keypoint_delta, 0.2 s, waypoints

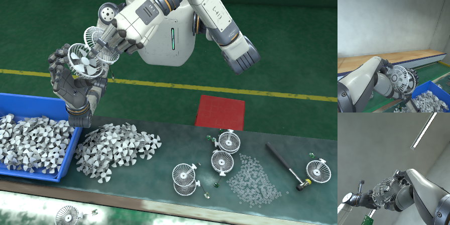R -220 432 399, 76 -65 4, -65 -75 9, 78, tips 14 4 125, 22 98 125, 4 97 125, -13 89 122, -28 91 108. L -159 375 401, -75 66 -3, 25 32 91, 56, tips 15 2 125, 15 -94 126, 6 -45 65, -10 -42 58, -22 -41 52. Camera 1006, -4 86 51, 100 5 0

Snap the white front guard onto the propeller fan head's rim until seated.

R500500500490489501509511499t504553486i497464498m501480499r501495500l500500500 L499500500497496486505506514t500493501i500509501m500500500r500500500l500500500
